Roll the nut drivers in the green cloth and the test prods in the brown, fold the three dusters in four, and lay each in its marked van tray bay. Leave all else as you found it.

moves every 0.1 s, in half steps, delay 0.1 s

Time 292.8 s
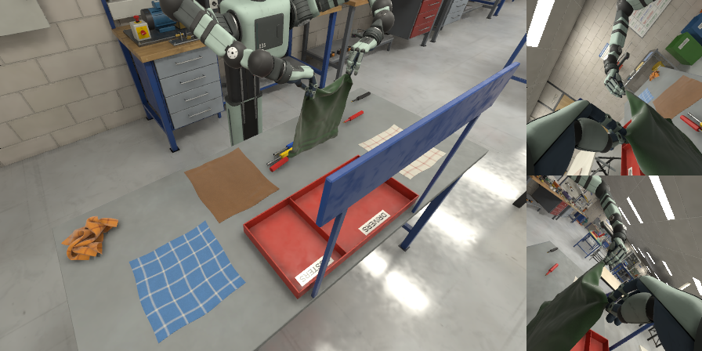C545 R537602451540591515585458532000t513545602i519550605m504532602r489539602e441545469 L576600480473591467558543570000t510465604i518460605m507456606r489462602e606552582

R517464507 L520476504
R515468508 L518476503
R508480506 L511484503
hold
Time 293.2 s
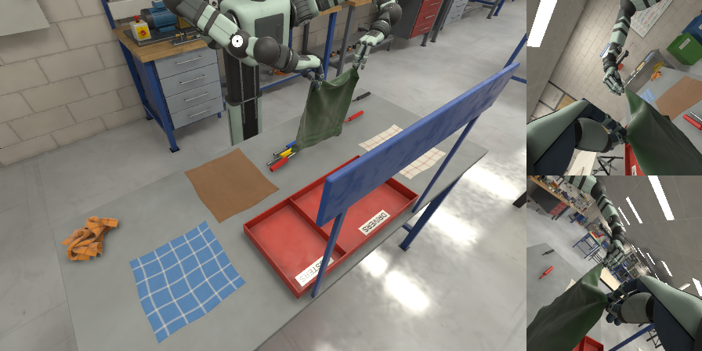C545 R540595452540591515585458532000t513545602i519550605m504532602r489539602e442543470 L580595481473590467558543570000t510465604i518460605m507456606r489462602e605551583

hold
hold
hold
hold
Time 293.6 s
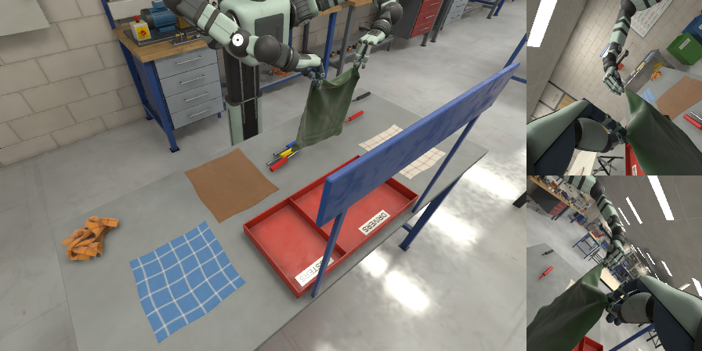C545 R540595452540591515585458532000t513545602i519550605m504532602r489539602e443543470 L580595481473591467558543570000t510465604i518460605m507456606r489462602e605551583

R498500501
hold
R496498501 L498500501
hold
hold
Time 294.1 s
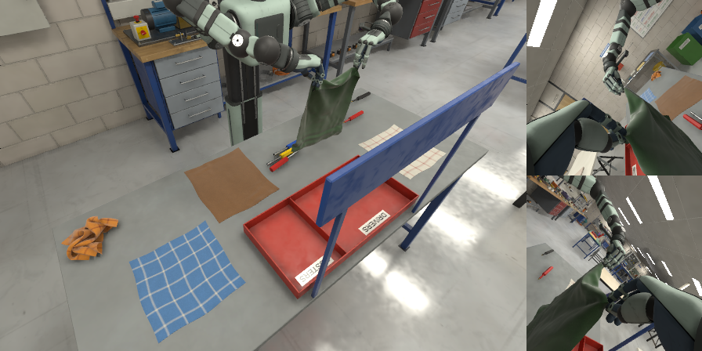C545 R540595452540591515585458532000t513545602i519550605m504532602r489539602e442543470 L580595480473591467558542570000t510465604i518460605m507456606r489462602e605551583

hold
hold
B499502500
B493511499
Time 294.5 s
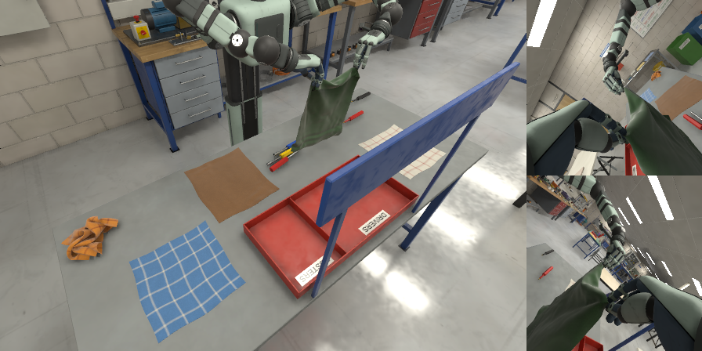C545 R540595452540591515585458532000t513545602i519550605m504532602r489539602e443543471 L580595480473591467558542570000t510465604i518460605m507456606r489462602e606551583

B484524498
L502496514 B477536498
B473542498
B474541498
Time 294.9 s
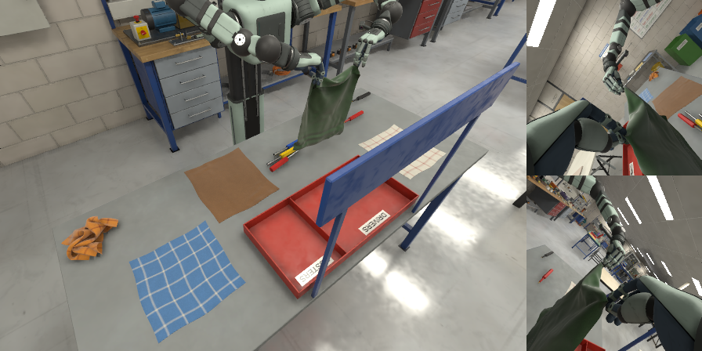C545 R542595460540590515585457531000t513545602i519550605m504532602r489539602e446542481 L583595488473591468558542570000t510465604i518460605m507456606r489462602e609551593

R501500502 B478534498
B486521499
hold
hold
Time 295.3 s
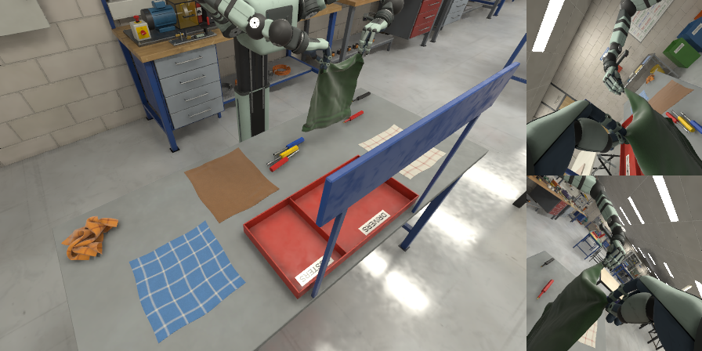C545 R551594480539591514585458532000t513545602i519550605m504532602r489539602e452543497 L591595509472590467558543569000t510465604i518460605m507456606r489462602e616551608

hold
hold
hold
hold
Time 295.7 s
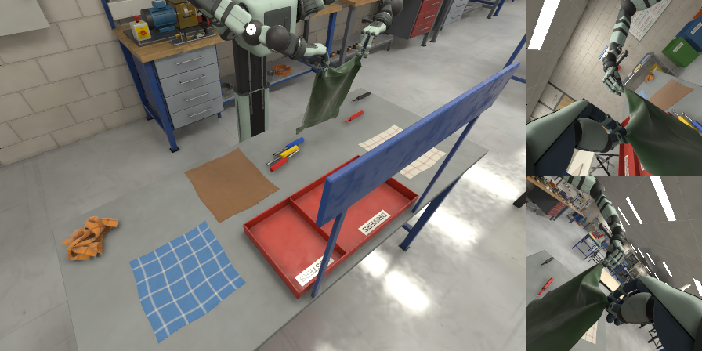C545 R548595476540590515585457531000t513545602i519550605m504532602r489539602e451543497 L589595505473591468558542569000t510465604i518460605m507456606r489462602e616551608

hold
hold
hold
hold
